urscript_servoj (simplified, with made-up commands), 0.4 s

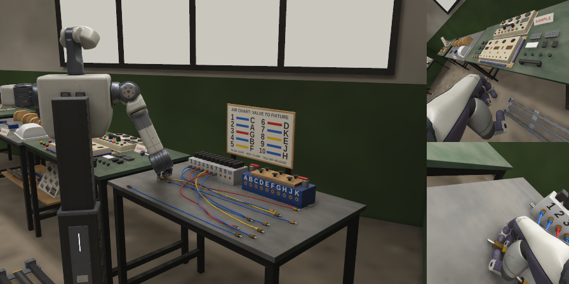R joints -17 23 1 104 2 -53 44, 420 -365 -5, 5 9 -99, 86 -51 0, 6, tips 17 31 106, 18 60 108, 6 43 74, -10 41 66, -21 39 60. L joints 89 68 -94 127 54 -69 66, 501 254 317, 0 0 -100, -100 0 0, 15, tips 17 -25 106, 17 -68 107, 6 -44 74, -10 -40 66, -21 -39 60. Torso joints 885. Base. Camera -1789 -329 728, 96 -15 -22, -15 -99 0
right: servoj([-0.3044, 0.4004, 0.0233, 1.8066, 0.0420, -0.9242, 0.7681])
right: rq_move(239)
right: set_thumb([0.017, 0.031, 0.106])
right: set_index([0.018, 0.060, 0.108])
right: set_middle([0.006, 0.043, 0.074])
right: set_ring([-0.010, 0.041, 0.066])
right: set_little([-0.021, 0.039, 0.060])
left: servoj([1.5550, 1.1850, -1.6340, 2.2155, 0.9344, -1.2077, 1.1597])
left: rq_move(214)
left: set_thumb([0.017, -0.025, 0.106])
left: set_index([0.017, -0.068, 0.107])
left: set_middle([0.006, -0.044, 0.074])
left: set_ring([-0.010, -0.040, 0.066])
left: set_little([-0.021, -0.039, 0.060])
set_torso([0.885])
set_base([0.000, 0.000, 0.0000])

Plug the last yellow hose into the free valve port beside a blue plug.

right: servoj([-0.3047, 0.3991, 0.0216, 1.7990, 0.0415, -0.9209, 0.7678])
right: rq_move(255)
right: set_thumb([0.021, 0.056, 0.091])
right: set_index([0.023, 0.038, 0.091])
right: set_middle([0.006, 0.043, 0.071])
right: set_ring([-0.010, 0.041, 0.063])
right: set_little([-0.021, 0.039, 0.058])
left: servoj([1.5559, 1.1835, -1.6336, 2.2148, 0.9353, -1.2091, 1.1598])
left: rq_move(212)
left: set_thumb([0.016, -0.025, 0.106])
left: set_index([0.017, -0.069, 0.107])
left: set_middle([0.006, -0.044, 0.075])
set_base([0.000, 0.000, 0.0003])
